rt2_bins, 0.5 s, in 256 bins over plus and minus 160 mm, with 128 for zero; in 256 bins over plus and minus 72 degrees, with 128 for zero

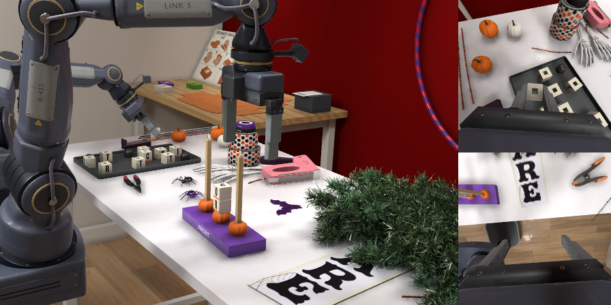R 321 -500 303, 0 0 -100, 0 -100 0, 110. L 622 449 77, 57 -29 -77, -45 -89 0, 30. Base. Camera -254 -1316 571, 53 80 -27, 84 -54 3

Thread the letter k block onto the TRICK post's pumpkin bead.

0 128 128 128 128 128 128 0 134 125 125 128 128 93 200 128 128 128
